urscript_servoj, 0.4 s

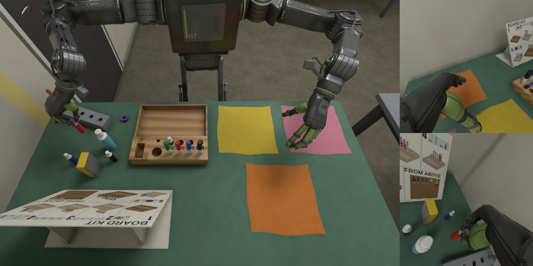R joints 120 83 -118 113 54 -86 84, 435 -493 179, 1 -4 -100, 59 -81 4, 6, tips 15 35 124, 23 54 126, 6 57 125, -10 42 57, -22 42 51. L joints 76 68 -70 101 -88 54 -147, 522 256 203, -5 -46 -89, -99 11 0, 96, tips 15 12 123, 21 -106 124, 4 -106 125, -13 -107 122, -28 -104 102. Torso joints 394. Base. Camera 858 -33 760, -51 0 -86, 4 100 -2
servoj([2.0891, 1.4542, -2.0661, 1.9685, 0.9487, -1.4988, 1.4601]) # right
rq_move(239) # right
set_thumb([0.015, 0.035, 0.124]) # right
set_index([0.023, 0.054, 0.126]) # right
set_middle([0.006, 0.057, 0.125]) # right
set_ring([-0.010, 0.042, 0.057]) # right
set_little([-0.022, 0.042, 0.051]) # right
servoj([1.3341, 1.1950, -1.2158, 1.7714, -1.5368, 0.9378, -2.5614]) # left
rq_move(0) # left
set_thumb([0.015, 0.012, 0.123]) # left
set_index([0.021, -0.106, 0.124]) # left
set_middle([0.004, -0.106, 0.125]) # left
set_ring([-0.013, -0.107, 0.122]) # left
set_little([-0.028, -0.104, 0.102]) # left
set_torso([0.394])
set_base([0.000, 0.000, 0.0000])

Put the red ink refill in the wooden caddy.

servoj([2.1288, 1.3549, -1.9749, 1.9787, 1.0454, -1.6760, 1.5341]) # right
rq_move(255) # right
set_thumb([0.016, 0.041, 0.122]) # right
set_index([0.023, 0.051, 0.125]) # right
set_middle([0.006, 0.053, 0.123]) # right
set_ring([-0.011, 0.042, 0.057]) # right
set_little([-0.021, 0.041, 0.052]) # right
servoj([1.3339, 1.1937, -1.2159, 1.7689, -1.5359, 0.9382, -2.5630]) # left
set_base([0.000, 0.000, 0.0003])
